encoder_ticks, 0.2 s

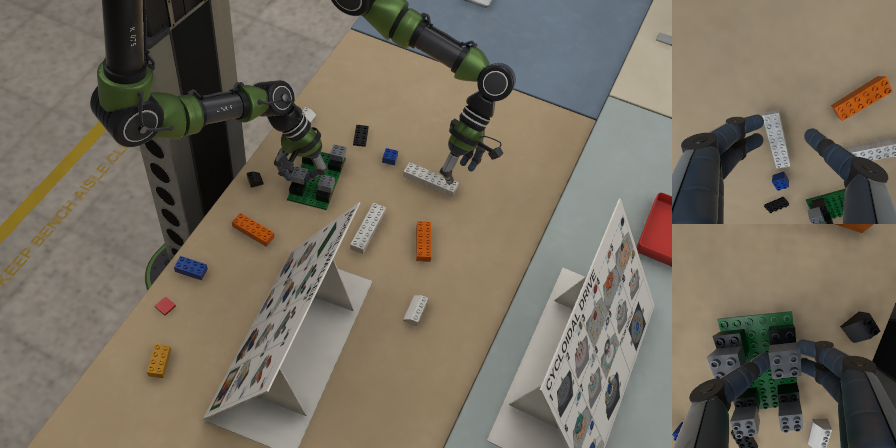R joints -73 -18 87 -38 -52 -106, 203 15 50, -5 -2 -100, -94 -32 5, 25, tips 0 -20 144, 12 22 146, -12 22 146. L joints 5 12 66 39 -89 71, 511 193 113, 0 0 -100, -15 -99 0, 44, tips 0 31 145, 12 -30 147, -12 -30 147. Torso joints 822. Base. Camera 941 -926 1536, -32 48 -82, 81 58 2
1215,1846,3032,1610,1454,840,25,0,-20,144,12,22,146,-12,22,146,2110,2186,2795,2487,1030,2859,44,0,31,145,12,-30,147,-12,-30,147,822,0,0,2048

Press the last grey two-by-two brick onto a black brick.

1215,1852,3015,1605,1462,847,10,0,9,130,12,-5,135,-12,-5,135,2109,2186,2795,2487,1030,2859,44,0,31,145,12,-31,147,-12,-31,147,822,0,0,2048
